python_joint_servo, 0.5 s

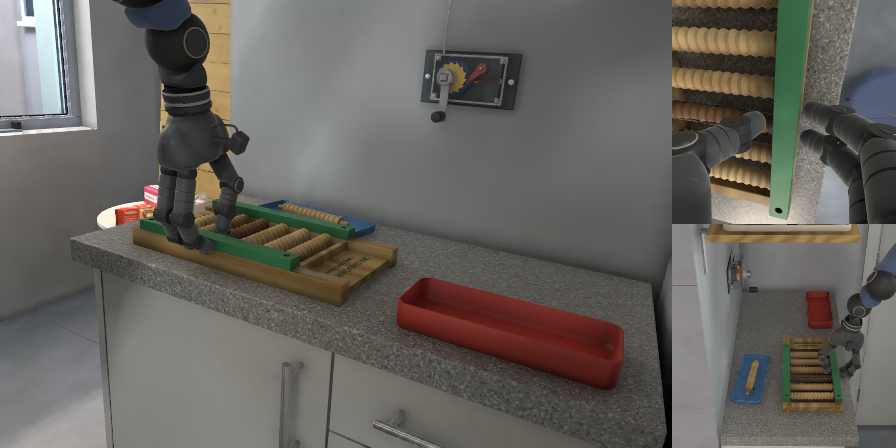R joints 148 9 -114 128 -40 25 -9, 503 136 54, 15 14 -98, -73 -66 -21, 35, tips 0 -30 177, 15 28 178, -15 28 178. Torso joints 452. Base. Camera 429 -601 291, 33 90 -29, 94 -33 7
arm.servo_j([2.586, 0.162, -1.998, 2.230, -0.705, 0.444, -0.156])
arm.gripper.move(0.035)
arm.move_thumb(0.000, -0.030, 0.177)
arm.move_index(0.015, 0.028, 0.178)
arm.move_middle(-0.015, 0.028, 0.178)
torso.move(0.452)
base.move(0.000, 0.000, 0.000)

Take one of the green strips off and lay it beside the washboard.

arm.servo_j([2.583, 0.161, -1.998, 2.233, -0.705, 0.437, -0.155])
arm.gripper.move(0.019)
arm.move_thumb(0.000, -0.019, 0.177)
arm.move_index(0.015, 0.017, 0.178)
arm.move_middle(-0.015, 0.017, 0.178)
